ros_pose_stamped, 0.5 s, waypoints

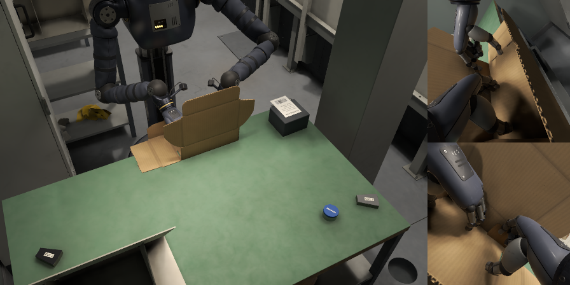R 530 -101 42, 27 5 -96, 94 20 28, 46, tips 15 4 124, 16 87 125, 6 43 75, -10 40 66, -22 39 60. L 527 24 17, 28 5 -96, -26 96 -2, 81, tips 13 1 124, 20 -94 125, 4 -94 125, -13 -95 121, -27 -96 107. Base. Camera 1567 -478 1150, -63 30 -71, 43 90 0
right_pose: {position: {x: 0.5297, y: -0.1011, z: 0.0421}, orientation: {x: 0.624, y: 0.768, z: 0.109, w: 0.090}}
right_gripper: {position: 0.0456}
right_thumb: {thumb_x: 0.0151, thumb_y: 0.0043, thumb_z: 0.1237}
right_index: {index_x: 0.0157, index_y: 0.0865, index_z: 0.1250}
right_middle: {middle_x: 0.0064, middle_y: 0.0433, middle_z: 0.0747}
right_ring: {ring_x: -0.0097, ring_y: 0.0403, ring_z: 0.0664}
right_little: {little_x: -0.0216, little_y: 0.0392, little_z: 0.0601}
left_pose: {position: {x: 0.5269, y: 0.0244, z: 0.0170}, orientation: {x: -0.132, y: 0.981, z: 0.006, w: 0.142}}
left_gripper: {position: 0.0805}
left_thumb: {thumb_x: 0.0133, thumb_y: 0.0014, thumb_z: 0.1239}
left_index: {index_x: 0.0203, index_y: -0.0941, index_z: 0.1253}
left_middle: {middle_x: 0.0042, middle_y: -0.0941, middle_z: 0.1254}
left_ring: {ring_x: -0.0128, ring_y: -0.0948, ring_z: 0.1214}
left_little: {little_x: -0.0274, little_y: -0.0958, little_z: 0.1066}
base: {forward: 0.0000, left: 0.0000, turn_left: 0.000}

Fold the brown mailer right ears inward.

right_pose: {position: {x: 0.4927, y: -0.1460, z: 0.0669}, orientation: {x: 0.632, y: 0.770, z: 0.063, w: 0.053}}
right_gripper: {position: 0.0482}
right_thumb: {thumb_x: 0.0150, thumb_y: 0.0046, thumb_z: 0.1233}
right_index: {index_x: 0.0148, index_y: 0.0917, index_z: 0.1241}
right_middle: {middle_x: 0.0064, middle_y: 0.0433, middle_z: 0.0748}
right_ring: {ring_x: -0.0097, ring_y: 0.0404, ring_z: 0.0667}
right_little: {little_x: -0.0213, little_y: 0.0392, little_z: 0.0604}
left_pose: {position: {x: 0.5293, y: 0.0274, z: 0.0019}, orientation: {x: -0.133, y: 0.982, z: 0.018, w: 0.137}}
left_gripper: {position: 0.0784}
left_thumb: {thumb_x: 0.0152, thumb_y: -0.0004, thumb_z: 0.1243}
left_index: {index_x: 0.0214, index_y: -0.0933, index_z: 0.1251}
left_middle: {middle_x: 0.0043, middle_y: -0.0943, middle_z: 0.1254}
left_ring: {ring_x: -0.0127, ring_y: -0.0947, ring_z: 0.1216}
left_little: {little_x: -0.0278, little_y: -0.0965, little_z: 0.1060}
